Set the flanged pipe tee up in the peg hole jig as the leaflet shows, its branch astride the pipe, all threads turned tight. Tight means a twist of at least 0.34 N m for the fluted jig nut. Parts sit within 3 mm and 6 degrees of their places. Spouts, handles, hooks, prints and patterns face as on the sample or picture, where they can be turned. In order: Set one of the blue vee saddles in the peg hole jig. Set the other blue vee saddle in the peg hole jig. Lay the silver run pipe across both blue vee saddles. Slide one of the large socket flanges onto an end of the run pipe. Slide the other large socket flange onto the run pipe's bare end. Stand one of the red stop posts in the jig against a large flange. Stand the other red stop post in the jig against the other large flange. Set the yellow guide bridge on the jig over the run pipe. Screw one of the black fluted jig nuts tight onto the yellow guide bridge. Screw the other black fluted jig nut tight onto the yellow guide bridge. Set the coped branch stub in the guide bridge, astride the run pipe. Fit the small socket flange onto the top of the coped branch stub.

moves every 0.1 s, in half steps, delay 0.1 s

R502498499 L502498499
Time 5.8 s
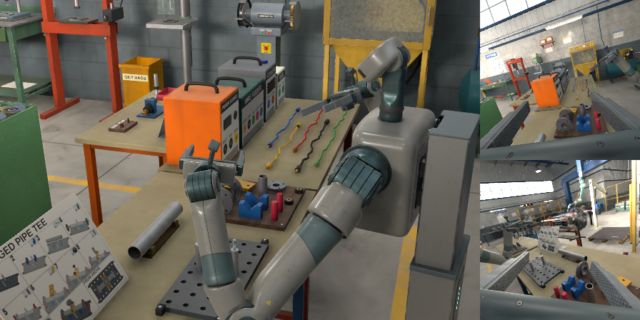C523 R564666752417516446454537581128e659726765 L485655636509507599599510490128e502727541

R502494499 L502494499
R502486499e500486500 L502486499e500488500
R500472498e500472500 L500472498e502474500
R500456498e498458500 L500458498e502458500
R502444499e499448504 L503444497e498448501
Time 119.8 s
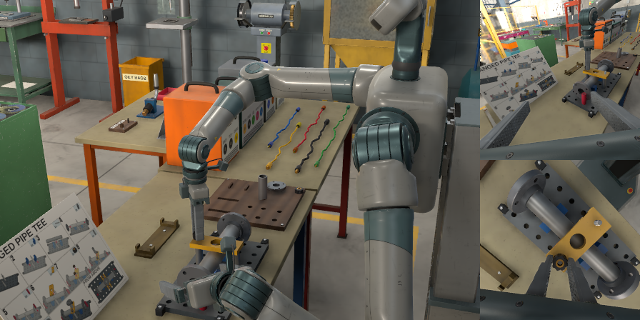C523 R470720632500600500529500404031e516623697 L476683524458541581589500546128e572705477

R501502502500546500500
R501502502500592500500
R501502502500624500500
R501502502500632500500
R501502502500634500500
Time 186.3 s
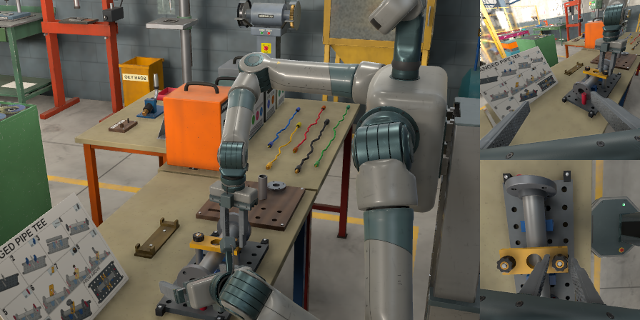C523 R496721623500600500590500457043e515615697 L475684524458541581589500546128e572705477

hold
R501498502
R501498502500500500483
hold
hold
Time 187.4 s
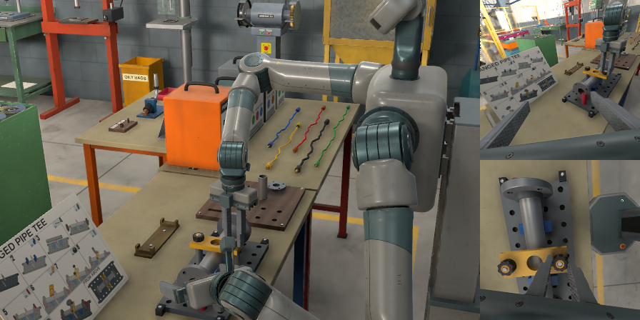C523 R496721623500600500579500438031e515616697 L475684524458541581589500546128e572705477

R504500501500636500500
R502500500500636500500
R502500500500636500500e501516502
R504500501500636500500
R504500501502636500500
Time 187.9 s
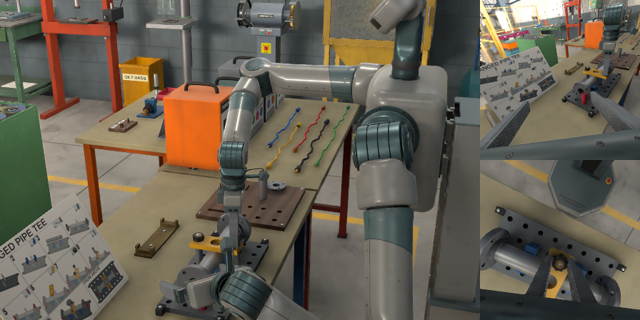C523 R496721623500600500477500403031e516620699 L475684524458541581589500546128e572705477

R504500501500636500500
R503500503500636500500
R503500503500636498500
R503500503500636498500e505522505
R503500503500638498500
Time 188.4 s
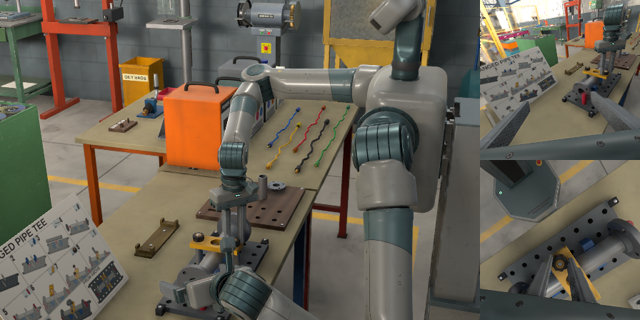C523 R496721623500600500404500471031e517626701 L475684524458541581589500546128e572705477

R504500501500638498500
R504500501500638498500
R504500501500636500500
R504500501500636500500e507528506
R504500501500636500500
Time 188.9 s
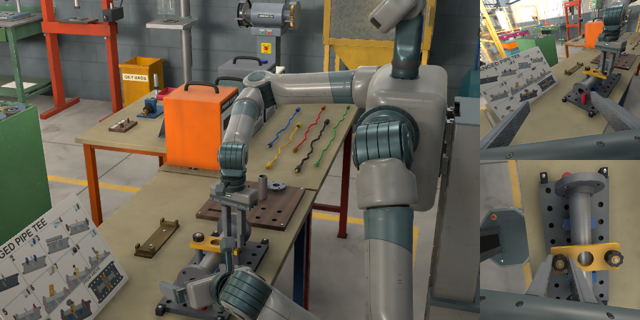C523 R496721623500600500420500560031e519631701 L475684524458541581589500546128e573705477

R504500501498636500500
R504500501498636500500e507526504
R504500501498636500500
R504500501498636500500
R504500501500636500500
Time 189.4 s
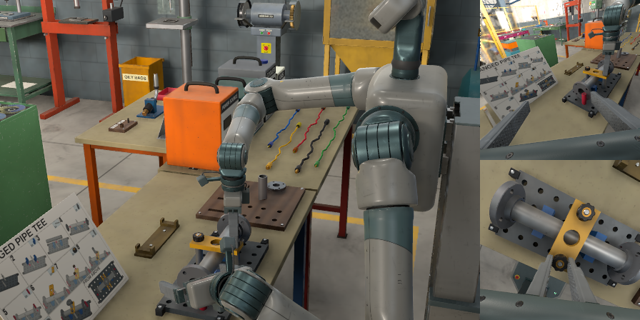C523 R496721623500600500522500598031e520638703 L475684524458541581589500546128e573705477

R504500501500636500500
R504500501500634500500
R504500501500600500500
R504498501500554500512
hold
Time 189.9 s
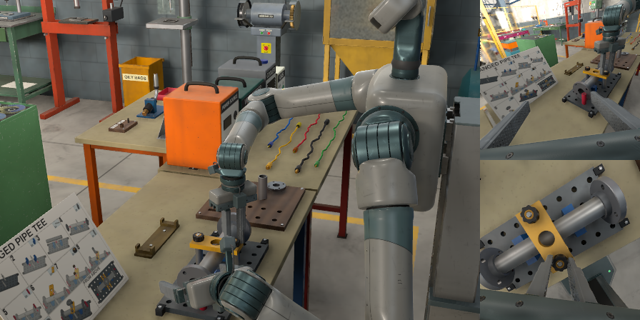C523 R496721623500600500588500548044e523645703 L475684524458541581589500546128e573705477

R502498500500500502500e498494500
R502498500500464502500e494484499
R502498500500422500500
R502498500500388500500
R504498501500374500500
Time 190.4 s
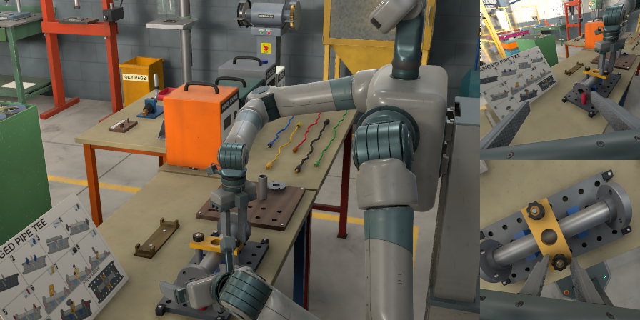C523 R496721623500600500565500576043e522642703 L475684524458541581589500546128e573705477

R502498500498370500500e490466498
R504498501500370500500
R501498502500370500500
R504498501500370500500
R502498500498370500500
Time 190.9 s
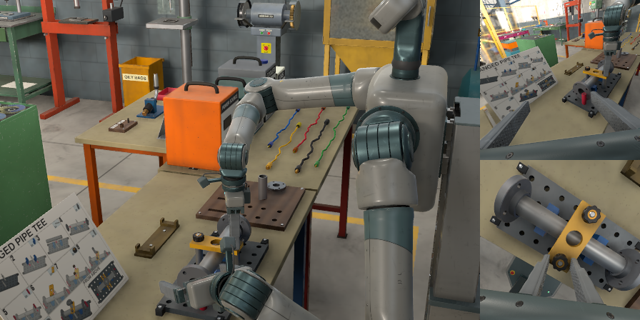C523 R496721623500600500481500598043e520636702 L475684524458541581589500546128e573705477

R502498500500370500500e491470494
R501498502500370500500
R501498502500370500500
R504498501500370500500
R504498501500370500500
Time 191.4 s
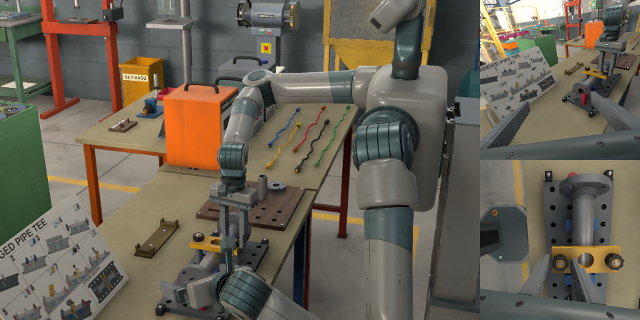C523 R496721623500600500404500528043e518629701 L475684524458541581589500546128e573705477

R504498501500370500500e492474490
R501500502500370500500
R501498502500370500500
R504498501500370498500
R504498501500370498500
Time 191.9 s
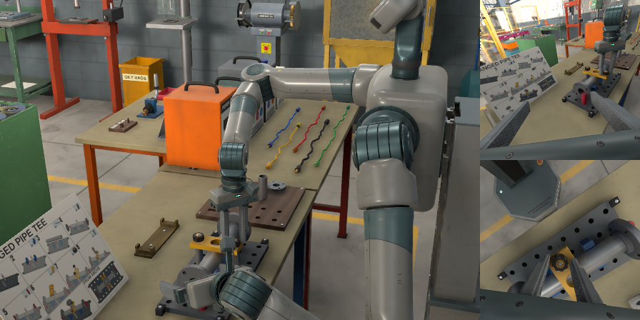C523 R496721623500600500424500434043e517624700 L475684524458541581589500546128e573705477

R502498500500370500500e494478490
R501498502500370500500
R502498500500370500500
R501498502500370500500
R502498500500374500500e496480493
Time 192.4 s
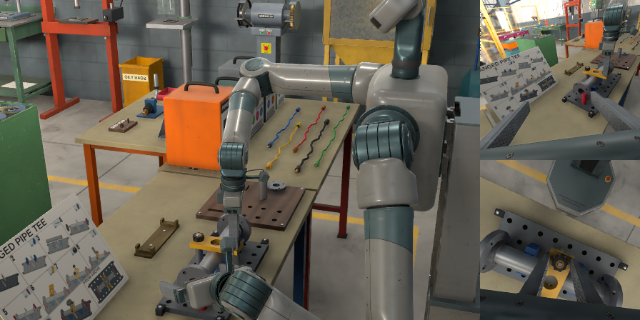C523 R496721623500600500514500401043e516619698 L475684524458541581589500546128e573705477

R502498500500406500500
R504498501500448500500
hold
hold
hold
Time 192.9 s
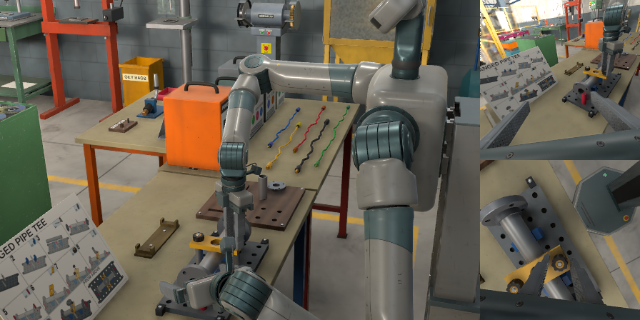C523 R496721623500600500554500416043e515617697 L475684524458541581589500546128e573705477

R502498500500502500493
hold
hold
R502498500500500500493
hold
R504498501500500500493
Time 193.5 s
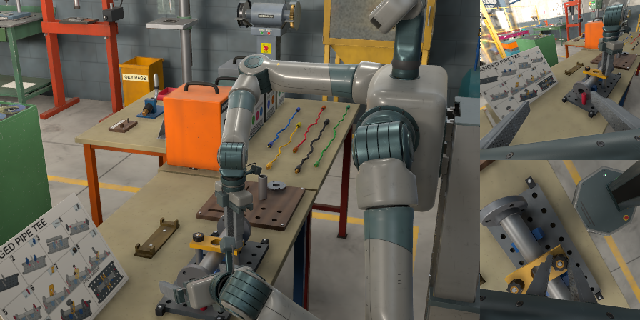C523 R496721623500600500553500415032e515617697 L475684524458541581589500546128e573705477

hold
hold
R504498501500502500500
R504498501500536500500
R504498501500578500500
R504498501500614500500
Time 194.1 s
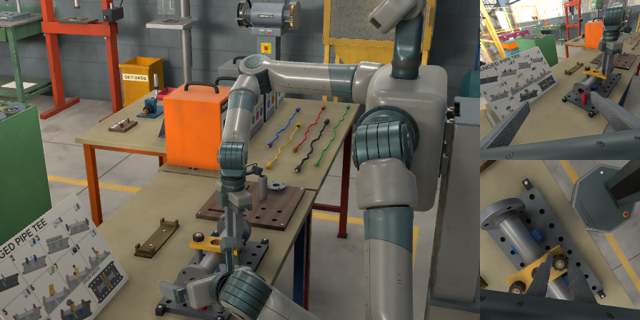C523 R496721623500600500536500407031e515618697 L475684524458541581589500546128e573705477

R504498501500628500500e503518505
R504498501500632500500
R504498501500630500500
R504498501500630500500
R504498501500630500500e504518507
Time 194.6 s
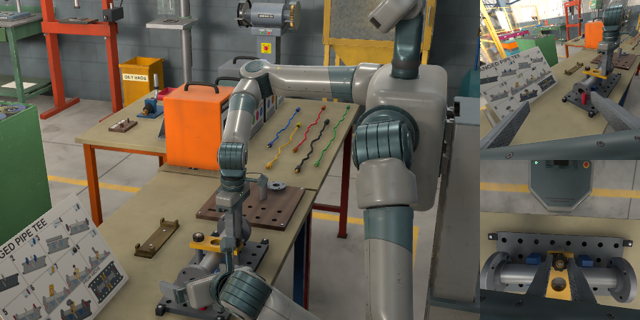C523 R496721623500600500451500413031e516621699 L475684524458541581589500546128e573705477

R504498501500632500500
R504498501500632500500
R504498501500632500500
R504498501500630500500
R504498501500630500500
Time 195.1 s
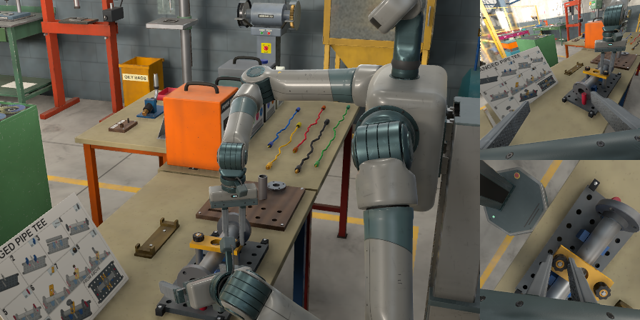C523 R496721623500600500400500505031e518628701 L475684524458541581589500546128e573705477

R504498501500630500500e505524503
R504498501500632500500
R504500501500632500500
R504500501500632500500
R504500501500630500500e506526501
